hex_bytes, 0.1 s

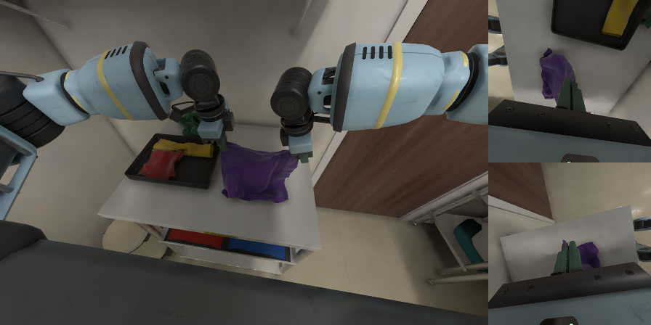R 171 344 311, 38 92 5, -14 11 -98, 2. L -59 335 348, 12 99 11, 14 -13 98, 2. Base. Head 8 50. Camera 518, 0 76 65, 100 0 0

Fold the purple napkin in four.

7DE7A1856800800800FFF80D8668628207FD7FCF99800800800800800
